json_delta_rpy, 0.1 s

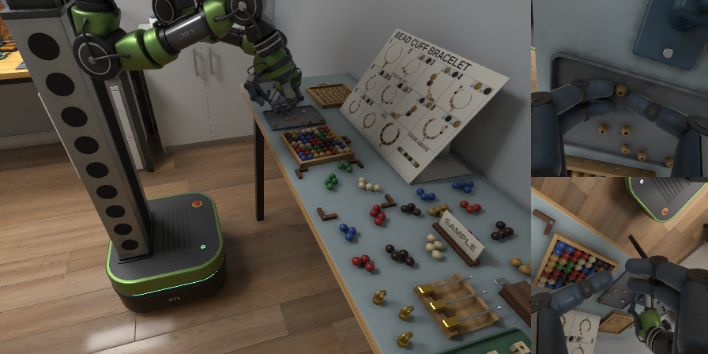R 384 -307 962, 0 26 -96, -71 68 19, 13, tips 0 -16 129, 12 14 130, -12 14 130. L 508 -72 810, -6 3 -100, 98 19 -5, 12, tips 0 15 129, 12 -15 131, -12 -14 131. Base. Camera 190 -990 1308, 20 75 -63, 97 -26 0

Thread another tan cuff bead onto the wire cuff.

{"left": {"position": {"x": -0.2, "y": -0.1, "z": -0.7}}}
